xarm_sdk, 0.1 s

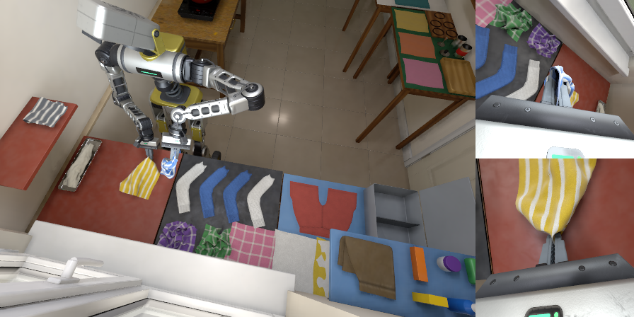R 340 -38 815, 47 4 -88, 14 -99 3, 3. L 443 206 1094, 67 -6 -74, 29 -90 34, 4. Base. Camera 779 552 1980, -43 -9 -90, -24 97 2
right.set_servo_cartesian([339.8, -38.1, 815.1, 178.2, -28.0, 8.7])
right.set_gripper_position(27)
left.set_servo_cartesian([442.7, 206.2, 1094.1, 155.4, -35.8, 33.0])
left.set_gripper_position(30)
base.move(0.0, 0.0, 0.0)

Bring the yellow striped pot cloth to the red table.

right.set_servo_cartesian([314.6, -37.2, 808.3, 178.1, -26.5, 7.3])
right.set_gripper_position(0)
left.set_servo_cartesian([442.6, 206.1, 1094.2, 155.4, -35.8, 33.0])
left.set_gripper_position(0)
base.move(-0.1, 0.0, 0.0)
